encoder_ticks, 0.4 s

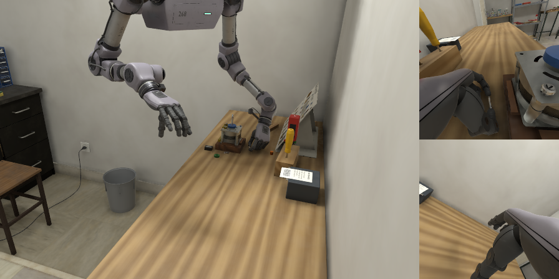R joints -40 8 138 0 -40 0, 323 -291 287, 35 -8 -93, 93 13 34, 96, tips 15 -12 123, 26 105 124, 5 106 125, -16 106 122, -40 102 103. L joints -24 20 84 69 -58 -58, 178 269 2, -32 -30 -90, -77 64 6, 16, tips 16 -24 109, 23 -66 109, 5 -44 68, -12 -41 61, -27 -39 55. Torso joints 698. Base. Camera 1026 -805 658, -66 63 -41, 68 73 3
1593,2144,3613,2048,1588,2046,96,15,-12,123,26,105,124,5,106,125,-16,106,122,-40,102,103,1776,2278,3009,2831,1386,1392,16,16,-24,109,23,-66,109,5,-44,68,-12,-41,61,-27,-39,55,698,0,0,2048

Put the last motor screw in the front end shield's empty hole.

1593,2145,3613,2048,1588,2046,96,15,-12,123,26,105,124,5,106,125,-16,106,122,-40,102,103,1759,2299,3009,2876,1473,1457,13,16,-26,108,23,-64,108,5,-44,69,-11,-41,61,-27,-39,55,698,0,0,2048
